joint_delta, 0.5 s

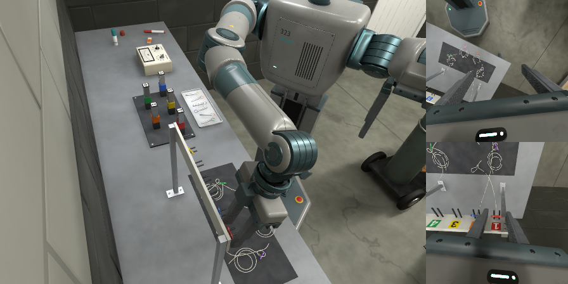R joints 101 -15 -100 44 -91 92 -81, 740 121 307, 22 -19 -96, 66 75 0, 46. L joints 133 58 -101 111 121 -106 55, 472 341 494, 0 0 -100, 0 100 0, 128. Torso joints 784. Camera 1043 224 921, -60 -34 -72, -54 84 5

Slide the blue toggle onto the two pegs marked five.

R525508512522511518500500
